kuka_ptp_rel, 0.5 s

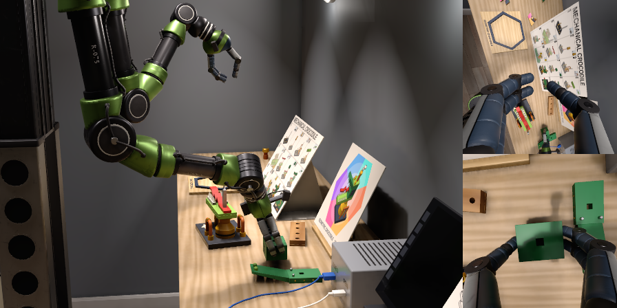R joints -17 0 77 42 -54 80, 502 -46 57, 34 0 -94, 1 -100 0, 60, tips 0 -39 145, 12 39 147, -12 39 147. L joints 46 1 141 37 -92 133, 423 461 444, 33 23 -91, 93 -26 27, 20, tips 0 19 146, 12 -18 146, -12 -17 147. Torso joints 817. Base. Camera 290 -1557 650, 7 97 -23, 100 -7 -1

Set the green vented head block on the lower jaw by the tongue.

R: PTP_REL {A1 -0.07, A2 -0.54, A3 2.59, A4 -0.92, A5 -1.53, A6 1.69}
R: GRIP(45.6)
L: PTP_REL {A1 -0.08, A2 0.04, A3 -0.08, A4 -0.07, A5 0.03, A6 0.02}
L: GRIP(19.5)
